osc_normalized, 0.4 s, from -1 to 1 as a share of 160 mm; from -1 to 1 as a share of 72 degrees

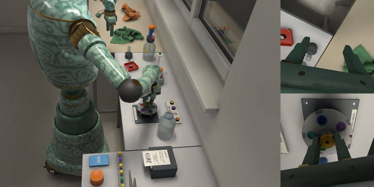R 343 -333 79, 1 0 -100, -100 2 -1, 29. L 320 279 196, 0 1 -100, 0 100 1, 70. Camera -139 -1187 1004, 34 67 -66, 92 -38 8

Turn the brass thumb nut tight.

[0.000, -0.002, 0.000, 0.000, 0.000, -0.015, 0.21, 0.000, 0.000, 0.000, 0.000, 0.000, 0.000, -0.28]
